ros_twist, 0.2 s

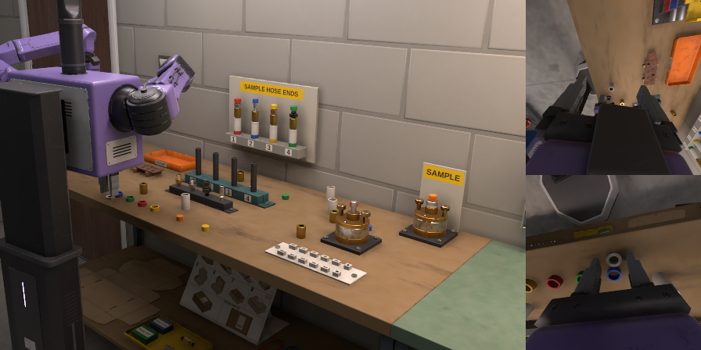R 278 147 28, 0 0 -100, 15 99 0, 46. L 419 387 307, 0 0 -100, 89 -46 0, 94. Base. Camera -957 -1215 646, 81 50 -30, 53 -85 2

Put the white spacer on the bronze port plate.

right_twist: {linear: {x: 0.004, y: -0.001, z: -0.041}, angular: {x: 0.00, y: 0.00, z: 0.00}}
right_gripper: {position: 0.046}
left_twist: {linear: {x: 0.000, y: 0.000, z: 0.000}, angular: {x: 0.00, y: 0.00, z: 0.00}}
left_gripper: {position: 0.094}
cmd_vel: {linear: {x: 0.000, y: 0.000}, angular: {z: 0.00}}
